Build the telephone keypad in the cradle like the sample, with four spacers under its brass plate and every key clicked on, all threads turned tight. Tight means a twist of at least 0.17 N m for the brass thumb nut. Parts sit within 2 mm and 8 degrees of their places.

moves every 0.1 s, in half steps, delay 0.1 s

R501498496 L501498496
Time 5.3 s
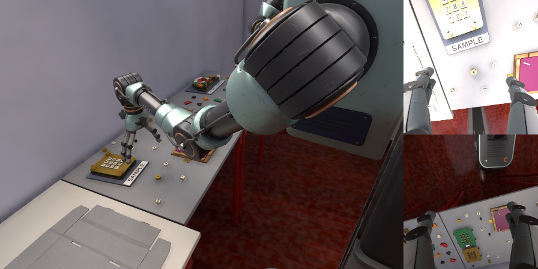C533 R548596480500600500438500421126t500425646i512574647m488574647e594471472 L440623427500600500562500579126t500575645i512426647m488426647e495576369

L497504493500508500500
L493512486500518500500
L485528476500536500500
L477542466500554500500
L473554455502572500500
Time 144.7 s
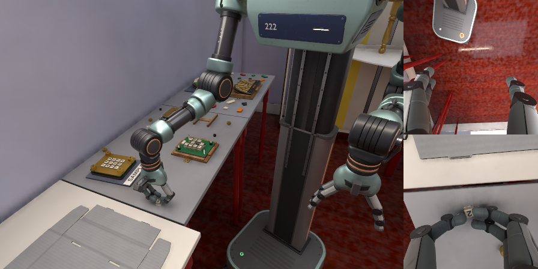C533 R455655394501600500410501544007t500485631i512511632m488507631e508577451 L582629352500600500585500448126t500575645i512426647m488426647e639576407

hold
Rt500504498m500499500
Ri500496499
hold
hold
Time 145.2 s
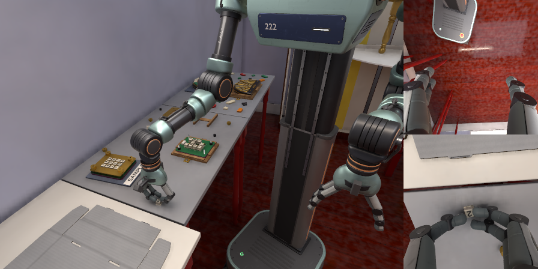C533 R455655394501600500410501544007t500485630i512511631m488506630e508577451 L582629352500600500585500448126t500575645i512426647m488426647e639576407

R502488502
R501476504
R502458509500496500500
R506446520500490500500
R514450548500476500500
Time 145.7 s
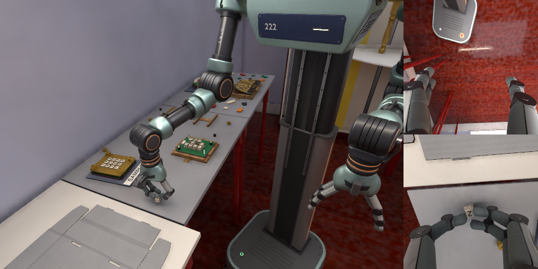C533 R455648396501600500409501542006t500485630i512511632m488506630e510578454 L582629352500600500585500448126t500575645i512426647m488426647e639576407

R522460577500462500500
R528474603500450500500
R531488618500442500500
R532496624500438500500i500495497
R534500624500438500500
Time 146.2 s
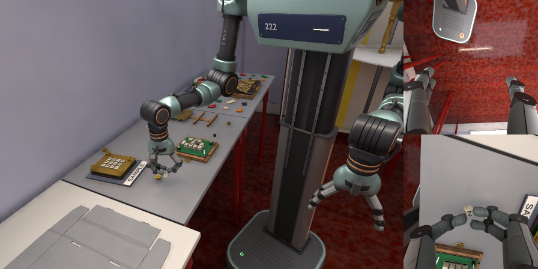C533 R461641417500600500400500507006t500485630i512511632m488506630e516581475 L582629352500600500585500448126t500575645i512426647m488426647e639576407

R534500622500438500500
R534500622500440500500
R533500618500442498500
R533500618502440498500
R529500607500446500500
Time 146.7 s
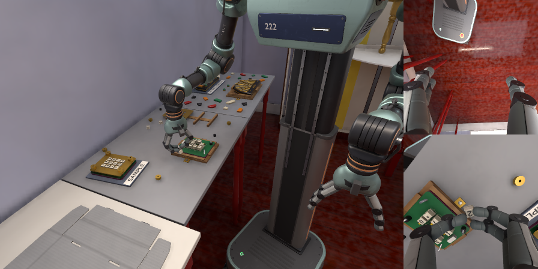C533 R470641451500600500413500450006t500485630i512511632m488506630e515569514 L582629352500600500585500448126t500575645i512426647m488426647e639576407

R526502592500454500500
R518508566500466500500
R512514540500480500500
R506518518500492498500
R501518504t500502499i500494496
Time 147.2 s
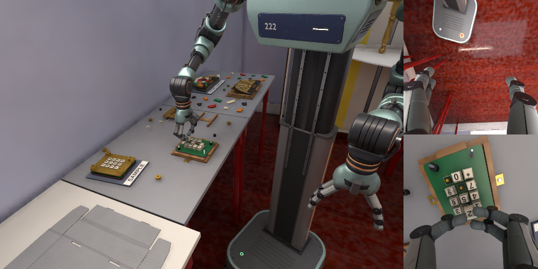C533 R476643472500600500438500422006t500485630i512511632m488506630e508548535 L582629353500600500585500448126t500575645i512426647m488426647e639576407

R500514498
R502508500
R502502500
hold
hold
